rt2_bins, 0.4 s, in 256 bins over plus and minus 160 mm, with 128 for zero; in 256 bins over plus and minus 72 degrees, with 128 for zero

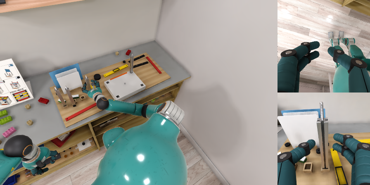R 587 -208 163, 92 -29 -25, -30 -96 0, 36, tips 0 -26 145, 12 28 146, -12 26 146. L 298 238 250, -1 -1 -100, -10 -100 1, 16, tips 0 17 145, 12 -16 147, -12 -17 146. Base. Camera -61 152 1001, 33 -51 -79, -77 -63 8

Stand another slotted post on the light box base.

0 135 126 126 128 128 128 213 128 131 128 128 125 128 128 126 128 128 128 128 128 128 128 221 128 128 128 128 128 128 128 128 128 128 128 128
